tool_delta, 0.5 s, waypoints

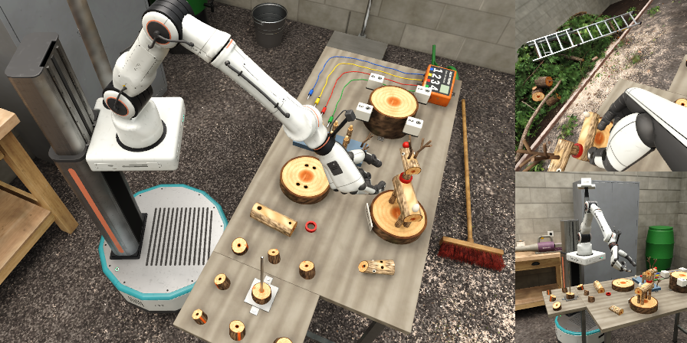R 347 937 690, 79 52 33, 12 40 -91, 23, tips 21 35 177, 21 97 178, 9 62 106, -14 57 94, -30 56 85. Base. Camera 2026, 0 80 60, 100 0 0

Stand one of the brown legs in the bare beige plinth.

R459337570512515486500t500500500i500500500m500500500r500500500l500500499 B500500500
